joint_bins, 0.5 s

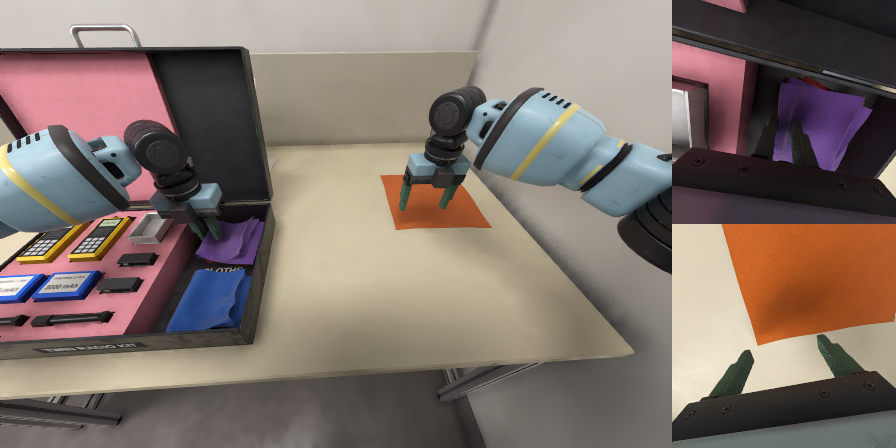R joints 123 29 -85 71 89 -95 38, 630 -208 73, 0 0 -100, 6 -100 0, 89. L joints 118 48 -84 93 88 -92 48, 562 285 42, 1 -1 -100, 7 -100 1, 20. Torso joints 335. Base. Head 0 45. Camera 219 0 418, 71 0 -71, 0 -100 0

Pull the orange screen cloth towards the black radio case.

128 128 128 128 128 128 128 206 131 131 129 128 129 124 125 47 128 128 128 128 128 128
